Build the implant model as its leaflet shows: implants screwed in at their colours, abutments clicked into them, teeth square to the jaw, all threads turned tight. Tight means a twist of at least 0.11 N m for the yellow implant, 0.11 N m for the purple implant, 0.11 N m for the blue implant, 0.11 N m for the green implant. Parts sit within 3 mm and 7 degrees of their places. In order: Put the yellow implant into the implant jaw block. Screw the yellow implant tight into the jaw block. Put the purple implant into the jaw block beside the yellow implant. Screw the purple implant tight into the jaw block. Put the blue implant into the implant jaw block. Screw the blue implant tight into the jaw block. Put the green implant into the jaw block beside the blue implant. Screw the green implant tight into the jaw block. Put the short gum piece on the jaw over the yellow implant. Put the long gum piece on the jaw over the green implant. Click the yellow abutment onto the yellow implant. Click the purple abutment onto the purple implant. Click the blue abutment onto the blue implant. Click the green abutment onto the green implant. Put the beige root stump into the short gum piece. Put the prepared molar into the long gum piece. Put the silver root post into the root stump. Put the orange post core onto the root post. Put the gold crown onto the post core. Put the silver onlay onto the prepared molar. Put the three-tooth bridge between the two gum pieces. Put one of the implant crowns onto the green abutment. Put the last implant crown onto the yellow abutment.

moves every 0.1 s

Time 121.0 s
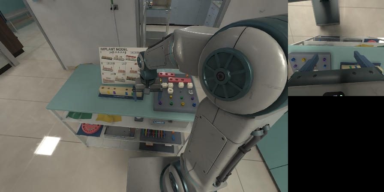C548 R505621353500600501400500498110e532520280

hold
B505500499
B517500496
B533500491
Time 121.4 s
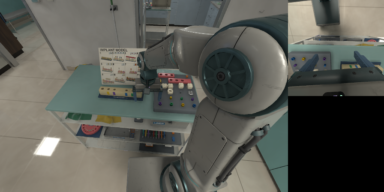C548 R505621353500600501400500498110e532520280

B547499486
B557499483
B560499483
B558499486
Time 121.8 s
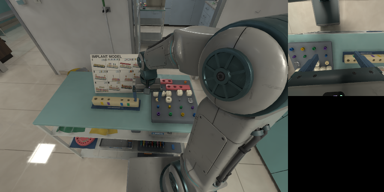C548 R505622353500600501400500498110e532520277

B548499487
B535500491
B517500497
hold
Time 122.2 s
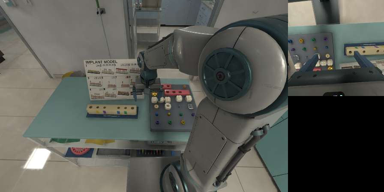C549 R505622352500600501400500498110e532520280

hold
hold
hold
hold
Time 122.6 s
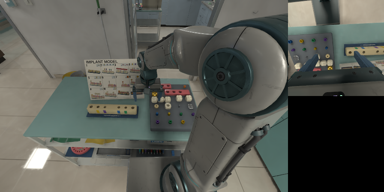C548 R505621353500600501400500498110e532520280

hold
hold
hold
R511506499500489500500
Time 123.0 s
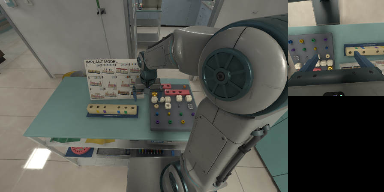C548 R505622353500600501400500498110e532520280

R524514499500476500500
R538522499500462500500
R544526498500453500500
R547528497500455500500
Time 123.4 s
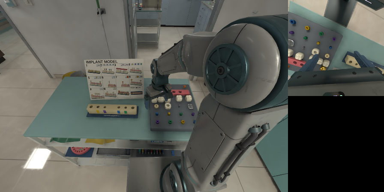C548 R520630352500600501416500446110e534520281

R548529497500461500460
R549530498500463500460
R549531498500462500460
R548531498500461500466
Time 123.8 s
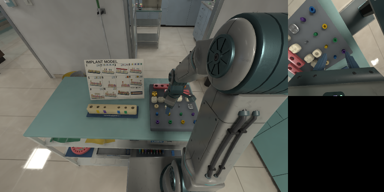C548 R537641351499600500447500415056e537522288

R548530498500460500500
R547530498500458500500
R544530498500459500500
R533529499501466500500
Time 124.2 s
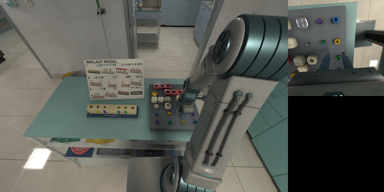C548 R557655350499600499507499400035e545525298

R520525499501477500500
R508515499501488499500
R503505500500495499500
R500500500
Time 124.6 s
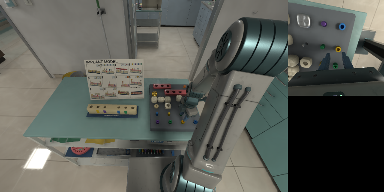C548 R561660350500600500523500403035e549528304

hold
hold
R502508498
R503516496
R504521495
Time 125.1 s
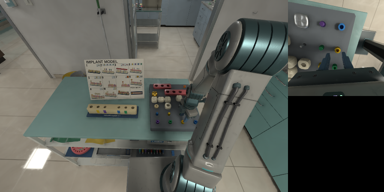C548 R561662350500600500523500403035e550529306

R503520496
R502519497
R501517498
R501512500
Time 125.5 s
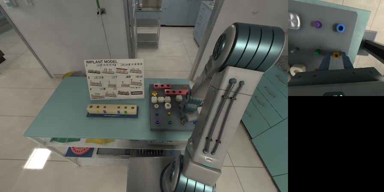C548 R562671348500600500523500403035e553533312

R500505500
hold
hold
R500500500500500500464
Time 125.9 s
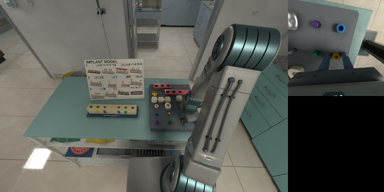C548 R562672348500600500523500403035e553534313

hold
hold
hold
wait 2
R500488500
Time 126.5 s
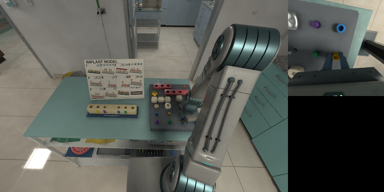C548 R562672348500600500523500403021e553534313

R499475500
R497463500501496500500
R492461501500491500500
R477467505500483500500
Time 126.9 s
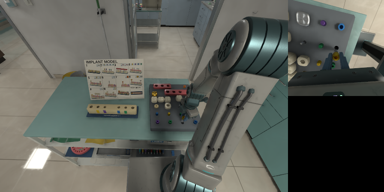C548 R560658349500600500530500405021e550527302

R460477509500476500500
R447488511500474500500
R444496511499477500500
R444500511499479501500
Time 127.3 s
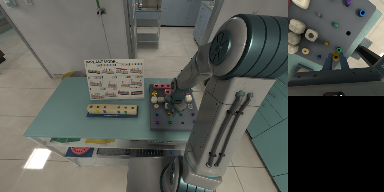C548 R540654353501600500560499420021e543525299

R444500512500479501500
R443500512500479501500
R443500512500479501500
R443500512500479501500
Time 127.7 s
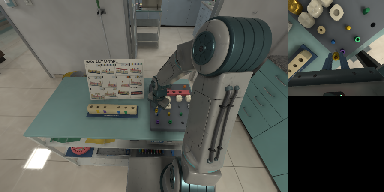C548 R517654358500600500580500441021e538527304

R444500512500478500500
R444500511501478500500e479509517
R444500511500478501500e478511518
R444500512500478501500e479512518
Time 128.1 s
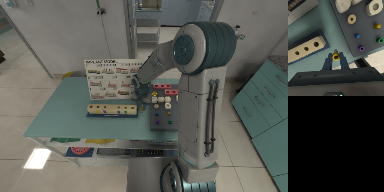C548 R497654362500600500593500464021e530531311

R444500512500478501500e480515520
R443500512501479500500e479516521
R443500511501479500500e478518521
R443500511500478501500e477520521
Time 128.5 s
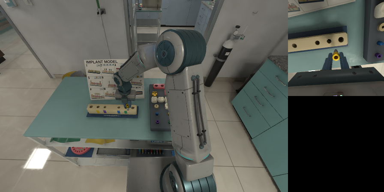C548 R474654366501600500600499493021e521538320

R444500512500478501500
R444500512500479501500
R444500512500479500500
R443500512500479501500
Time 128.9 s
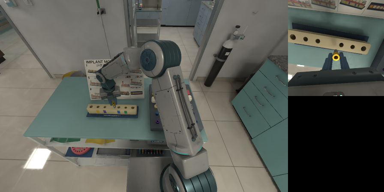C548 R449654372501600500596500527021e511547328

R443500512500479501500
R444501511500478501500
R448503511501476500500
R458507509501476501500
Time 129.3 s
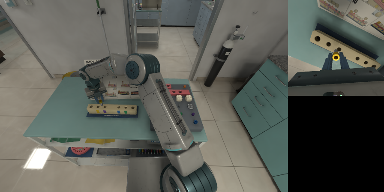C548 R427654376501600500583500555021e499561334

R471509506500479501500
R485507503500487501500
hold
hold
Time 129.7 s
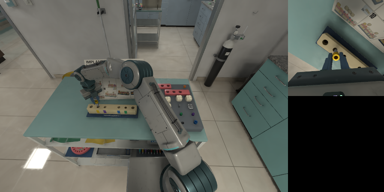C548 R421657377500600500573500568021e493568336

hold
hold
R499507499
R498513498500500499500
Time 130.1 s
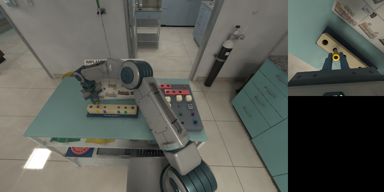C548 R421658377500600500574500568021e493568337

R498518498
R499516500
R501513500
R501509500501502500500
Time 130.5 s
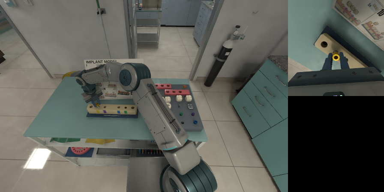C548 R421664377501600500574500568021e491571337

R501506500501512500500
R500502500500526500500
R501500501500542499500
R501500501500553499500
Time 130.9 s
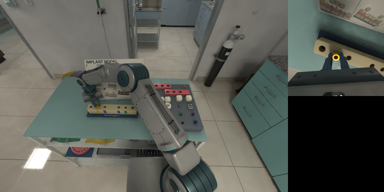C548 R421665377500600500595500532021e490571336

R501500501500559499500
R501501501500560499500
R502501501500560499500
R502501501500561498500
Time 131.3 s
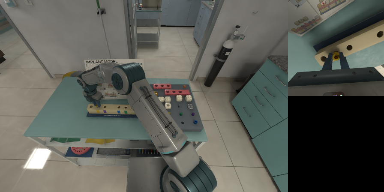C548 R421665377499600499588500452021e486569332

R502501501500561498500
R502501501500561498500e486497486
R502501501500560498500
R502501501500560498500
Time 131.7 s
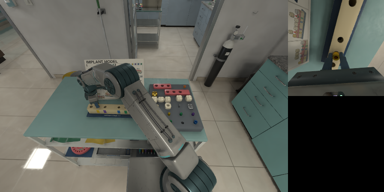C548 R421665377499600500533500406021e482567327

R502501500500560498500
R502501500499561499500
R502501500499561499500
R502501501499561499500
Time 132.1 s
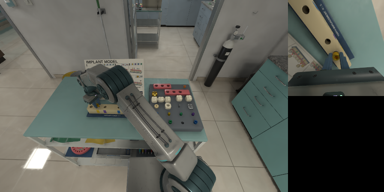C548 R421665377499600500444500417021e477566322

R502501501499560499500
R502501501499560499500
R502501501499560499500
R502501501499561499500
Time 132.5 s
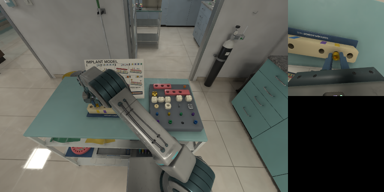C548 R421666377499600500403499475021e473567317

R502502501500561499500e485506486
R502502501500561499500
R502502501500560499500
R502502501500560499500
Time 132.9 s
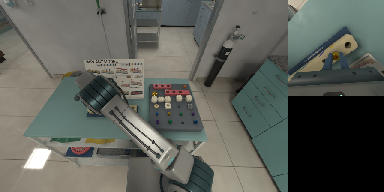C548 R421666377499600501423499564021e468568312

R502502501500561498500
R502502502500561498500
R502502502500561499500
R502502502500560499500
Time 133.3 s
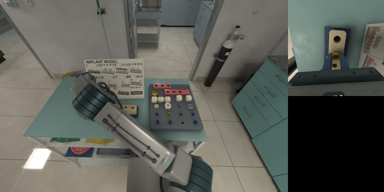C548 R421666377499600501496499600021e463571308

R502502502500560499500
R502502502500559499500
R502502502499550499500e490512492
R502501502499538499500
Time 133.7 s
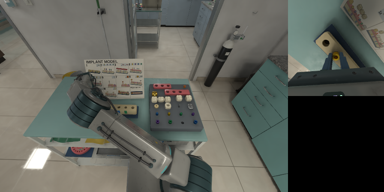C548 R421666377500600500564500577021e460575304

R502501502500522499500
R502501502500509499512
hold
hold
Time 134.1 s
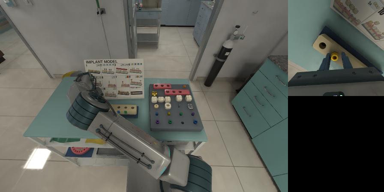C548 R421666377500600500574500567033e458576303

hold
R500500499
hold
hold
R500500499500487500500
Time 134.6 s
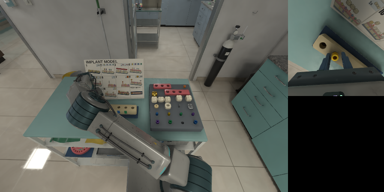C548 R421666377501600500573499568033e458576304

R500500499500473500500
R500500500500457501500
R500500500500447501500
R500499501500441501500
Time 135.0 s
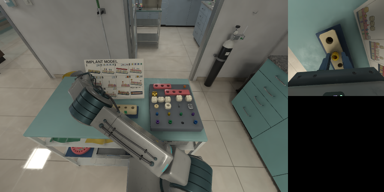C548 R421666377500600501530499595033e461574306

R501500500500440500500
R500500500500440500500
R500500499500440501500
R500499500499439501500
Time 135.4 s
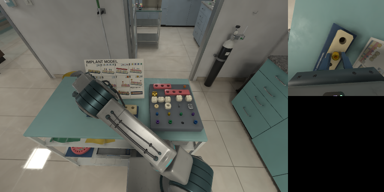C548 R421666377500600501450499587033e465570310

R500499500499439501500e510495510
R500500500500440500500
R500500499500440501500
R500499499500440501500
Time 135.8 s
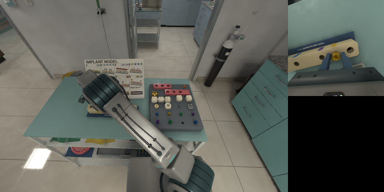C548 R421666377499600500401499511033e469568314

R501499500500440501500
R500500500500440500500
R500500500500439500500
R500500500500439500500
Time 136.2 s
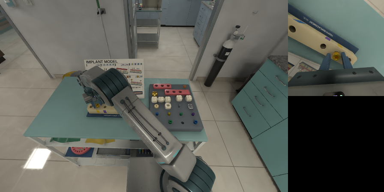C548 R421666377500600500419500442033e474567319

R500500499500440501500
R500500499499440501500
R500500500500440501500
R500500500500440501500
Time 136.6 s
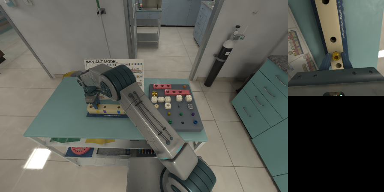C548 R421666377499600500499500400033e479567325

R500499499500440500500
R500499500500439500500e508503510
R500500500500439501500
R500500499500440501500
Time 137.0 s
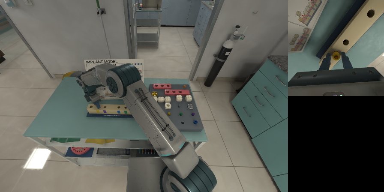C548 R421666377500600500573500432033e483568329

R501500500500440501500
R500500500500440500500
R500500500500440500500
R500500500500440501500
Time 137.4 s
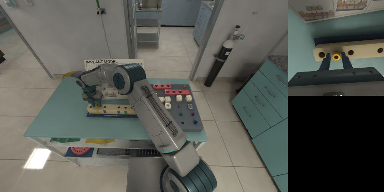C548 R421666376501600500600499508033e487570333

R501500500499441501500
R500499500499450501500
R499499500500462500500
R500500499500479500500
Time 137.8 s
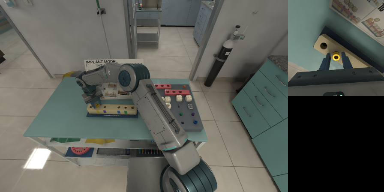C548 R421666377501600500575499566033e491572337

R500500499500492500500
R500500500
R500500500500500500467
hold
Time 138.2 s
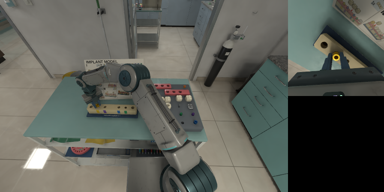C548 R421666377501600500573499568021e491573338

hold
hold
R500500499500502501500
R500500499500513501500
R500500499500526500500
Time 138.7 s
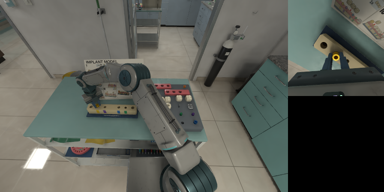C548 R421666377500600500577499563021e491572337

R500500499500542499500
R500500499500553499500
R500500499500560499500
R500500499500561499500e487494486
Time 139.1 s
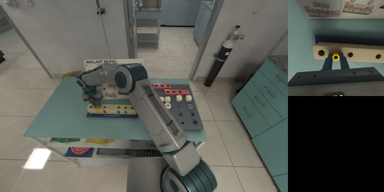C548 R421666377500600500599500513021e488570334

R500500499500561499500
R500501499500560499500
R500501499499560499500
R500501499499560499500
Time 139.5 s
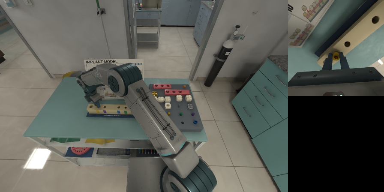C548 R421666377499600500569500427021e483568329

R500501499499561499500
R499501499500561499500
R499501499499561499500
R499501499499560499500
